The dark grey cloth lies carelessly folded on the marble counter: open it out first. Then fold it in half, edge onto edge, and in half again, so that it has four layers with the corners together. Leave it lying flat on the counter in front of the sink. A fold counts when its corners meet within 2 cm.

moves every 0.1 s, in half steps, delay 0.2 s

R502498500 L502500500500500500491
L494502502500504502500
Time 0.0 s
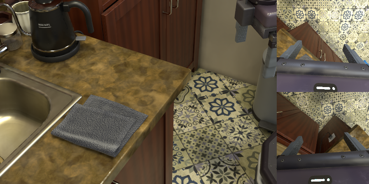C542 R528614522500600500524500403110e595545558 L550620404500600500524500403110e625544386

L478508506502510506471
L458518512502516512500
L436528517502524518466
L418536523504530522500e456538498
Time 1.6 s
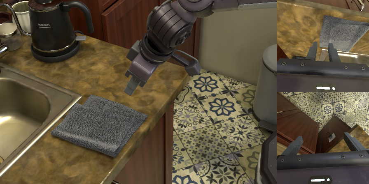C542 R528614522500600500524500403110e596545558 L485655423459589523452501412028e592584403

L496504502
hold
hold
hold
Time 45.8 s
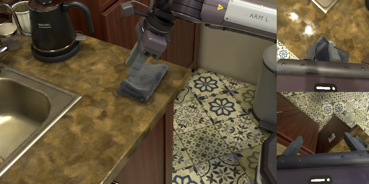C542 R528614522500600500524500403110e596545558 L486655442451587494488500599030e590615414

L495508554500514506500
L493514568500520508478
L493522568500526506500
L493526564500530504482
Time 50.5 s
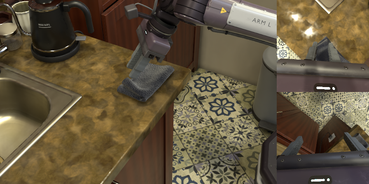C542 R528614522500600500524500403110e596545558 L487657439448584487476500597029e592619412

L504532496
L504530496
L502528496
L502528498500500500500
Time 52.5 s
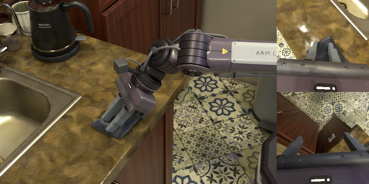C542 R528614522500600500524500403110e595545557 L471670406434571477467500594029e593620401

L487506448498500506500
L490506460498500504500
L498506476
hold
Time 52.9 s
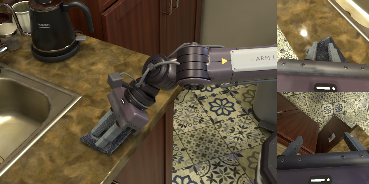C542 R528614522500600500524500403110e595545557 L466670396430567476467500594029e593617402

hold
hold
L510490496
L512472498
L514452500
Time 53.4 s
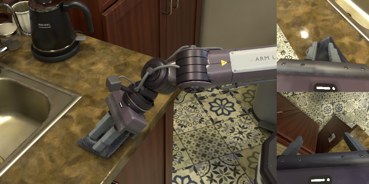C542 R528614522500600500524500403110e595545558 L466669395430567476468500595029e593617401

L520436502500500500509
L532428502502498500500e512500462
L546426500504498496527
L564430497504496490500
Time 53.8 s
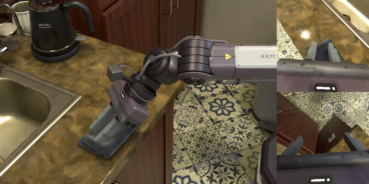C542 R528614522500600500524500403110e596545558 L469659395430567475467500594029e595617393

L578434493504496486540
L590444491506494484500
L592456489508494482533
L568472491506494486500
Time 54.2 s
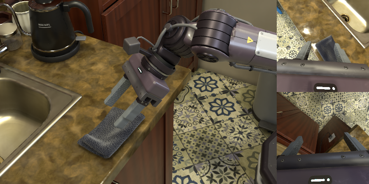C542 R528614522500600500524500403110e596545558 L483644394435572476465500594076e599618385

L542488494504496490500
L528496498502498492500e494506516
L526494500502498494500e494516522
L520484510500500498500e492534544
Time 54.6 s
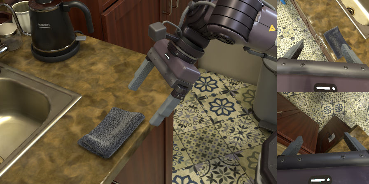C542 R528614522500600500524500403110e595545558 L495638392442578476461499592101e599619386

L522482506500500498500e493560574
L536500492504498492509e497562584
L544508486504496490500e499544572
L534502492502496492500e500522548
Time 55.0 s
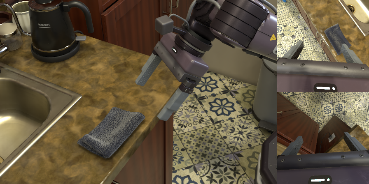C542 R528614522500600500524500403110e596545558 L500636393445580477461499592101e597630400

L518496498
hold
hold
hold
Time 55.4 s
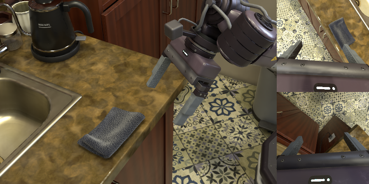C542 R528614522500600500524500403110e595545558 L505637391449583477459500591110e597633408

L504498500
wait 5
L506498500
hold
hold
hold
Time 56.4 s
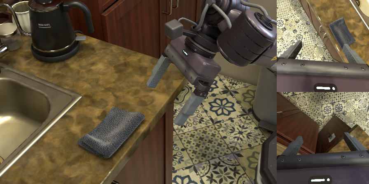C542 R528614522500600500524500403110e596545558 L505637392449583477459500591110e597633408

hold
hold
hold
hold
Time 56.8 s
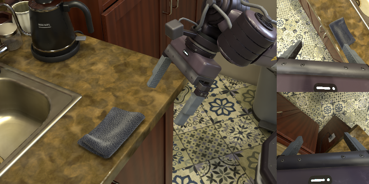C542 R528614522500600500524500403110e595545558 L505637392449583477459500591110e597633408

hold
L504498500
hold
hold
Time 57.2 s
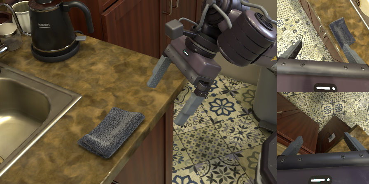C542 R528614522500600500524500403110e595545558 L505637392449583477459500591110e597633408

done
